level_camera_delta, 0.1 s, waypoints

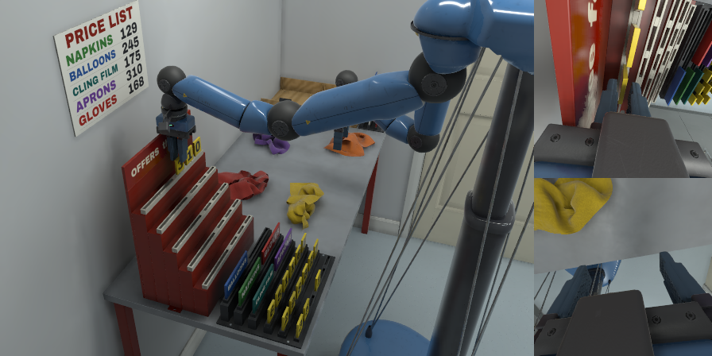R 273 885 1633, 0 100 0, 34 0 94, 94. L -240 731 1248, 0 100 0, 94 0 -34, 18. Base. Camera 1097, 1 54 84, 100 -1 0

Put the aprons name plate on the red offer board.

R500500500 L500495500500500500500 B500500500
